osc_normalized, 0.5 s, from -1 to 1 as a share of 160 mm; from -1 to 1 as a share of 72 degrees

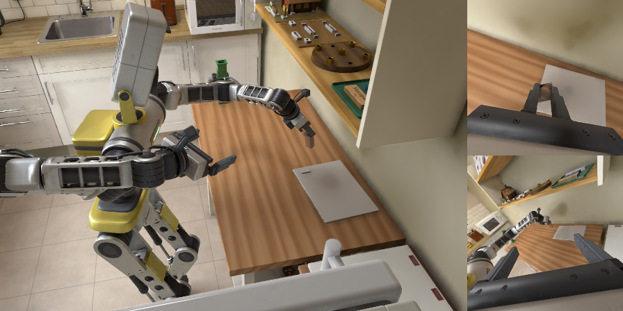R 323 -226 1292, 50 81 -30, 80 -56 -20, 110. L 611 262 1016, 58 27 -77, 40 -92 -2, 22. Base. Camera 449 -971 1854, -8 78 -62, 100 8 -2

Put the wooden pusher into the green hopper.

[0.001, 0.007, -0.001, 0.000, 0.000, 0.000, -1.00, -0.005, 0.010, 0.002, 0.000, 0.000, 0.000, 0.79, 0.000, 0.000, 0.194]
